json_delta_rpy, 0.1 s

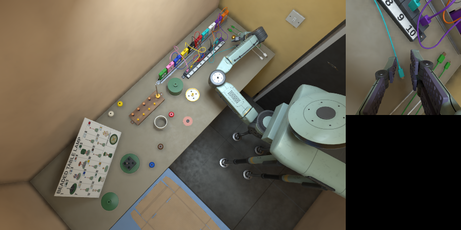R 579 -491 86, 42 -13 -90, 50 -80 34, 24. Base. Camera 563 445 1440, 10 -21 -97, -87 -49 1

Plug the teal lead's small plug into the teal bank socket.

{"arm": {"position": {"x": -3.2, "y": -5.2, "z": -0.6}, "rotation": {"roll": -0.1, "pitch": 3.4, "yaw": 2.3}}}
